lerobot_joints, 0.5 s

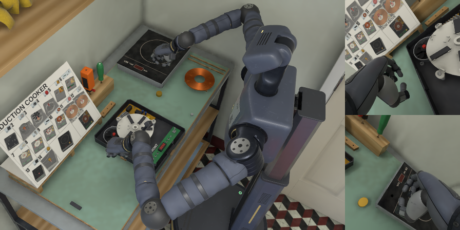R joints 65 78 -81 120 44 -59 65, 493 -358 964, 0 0 -100, 99 -17 0, 7, tips 18 31 106, 18 63 108, 6 43 74, -10 40 66, -21 39 60. L joints 63 45 -85 111 32 -66 64, 530 141 903, 2 5 -100, -98 21 0, 7, tips 17 -31 106, 18 -63 108, 6 -43 74, -10 -40 66, -22 -39 60. Torso joints 756. Base. Camera 209 910 2253, 9 -61 -79, -96 -25 8
{"right_j1.pos": 65.1, "right_j2.pos": 78.3, "right_j3.pos": -81.3, "right_j4.pos": 119.6, "right_j5.pos": 44.0, "right_j6.pos": -58.8, "right_j7.pos": 64.6, "right_grip.pos": 7, "right_thumb_x.pos": 17.9, "right_thumb_y.pos": 31.1, "right_thumb_z.pos": 105.9, "right_index_x.pos": 18.0, "right_index_y.pos": 62.9, "right_index_z.pos": 107.8, "right_middle_x.pos": 6.5, "right_middle_y.pos": 43.3, "right_middle_z.pos": 73.8, "right_ring_x.pos": -9.6, "right_ring_y.pos": 40.0, "right_ring_z.pos": 65.8, "right_little_x.pos": -21.1, "right_little_y.pos": 39.0, "right_little_z.pos": 59.6, "left_j1.pos": 62.6, "left_j2.pos": 44.7, "left_j3.pos": -85.5, "left_j4.pos": 111.0, "left_j5.pos": 31.8, "left_j6.pos": -66.1, "left_j7.pos": 63.6, "left_grip.pos": 7, "left_thumb_x.pos": 17.4, "left_thumb_y.pos": -31.3, "left_thumb_z.pos": 105.9, "left_index_x.pos": 18.1, "left_index_y.pos": -62.8, "left_index_z.pos": 108.1, "left_middle_x.pos": 6.4, "left_middle_y.pos": -43.1, "left_middle_z.pos": 74.0, "left_ring_x.pos": -9.7, "left_ring_y.pos": -40.5, "left_ring_z.pos": 65.7, "left_little_x.pos": -21.7, "left_little_y.pos": -39.0, "left_little_z.pos": 59.6, "t1.pos": 755.9, "forward.pos": 0.0, "left.pos": 0.0, "turn_left.pos": 0.0}

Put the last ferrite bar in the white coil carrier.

{"right_j1.pos": 65.1, "right_j2.pos": 78.3, "right_j3.pos": -81.3, "right_j4.pos": 119.6, "right_j5.pos": 44.1, "right_j6.pos": -58.9, "right_j7.pos": 64.5, "right_grip.pos": 7, "right_thumb_x.pos": 18.0, "right_thumb_y.pos": 31.0, "right_thumb_z.pos": 105.9, "right_index_x.pos": 18.1, "right_index_y.pos": 62.9, "right_index_z.pos": 107.7, "right_middle_x.pos": 6.5, "right_middle_y.pos": 44.1, "right_middle_z.pos": 73.3, "right_ring_x.pos": -9.7, "right_ring_y.pos": 40.1, "right_ring_z.pos": 65.8, "right_little_x.pos": -20.9, "right_little_y.pos": 38.9, "right_little_z.pos": 59.6, "left_j1.pos": 61.3, "left_j2.pos": 45.9, "left_j3.pos": -80.4, "left_j4.pos": 102.6, "left_j5.pos": 30.6, "left_j6.pos": -81.7, "left_j7.pos": 86.8, "left_grip.pos": 7, "left_thumb_x.pos": 18.1, "left_thumb_y.pos": -31.2, "left_thumb_z.pos": 106.7, "left_index_x.pos": 18.1, "left_index_y.pos": -62.4, "left_index_z.pos": 107.6, "left_middle_x.pos": 6.3, "left_middle_y.pos": -43.5, "left_middle_z.pos": 73.6, "left_ring_x.pos": -9.7, "left_ring_y.pos": -40.5, "left_ring_z.pos": 65.8, "left_little_x.pos": -21.5, "left_little_y.pos": -38.8, "left_little_z.pos": 59.2, "t1.pos": 755.1, "forward.pos": 0.0, "left.pos": 0.0, "turn_left.pos": 0.0}
